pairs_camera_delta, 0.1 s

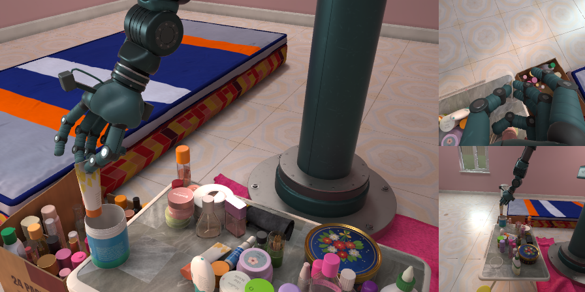R -222 26 670, -47 88 13, -65 -44 62, 0, tips 0 -9 144, 35 41 147, 12 8 144, -12 10 145, -35 -22 98. Camera 832, 0 -86 -51

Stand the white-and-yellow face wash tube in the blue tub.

position x=+3 y=+29 z=+18 rotation rx=-1.0 ry=+1.0 rz=-1.7 grip=-1 thumb thumb_x=+0 thumb_y=+6 thumb_z=-2 index index_x=+0 index_y=+1 index_z=+0 middle middle_x=+0 middle_y=-6 middle_z=-3 ring ring_x=+0 ring_y=-5 ring_z=-2 little little_x=+0 little_y=+0 little_z=+0
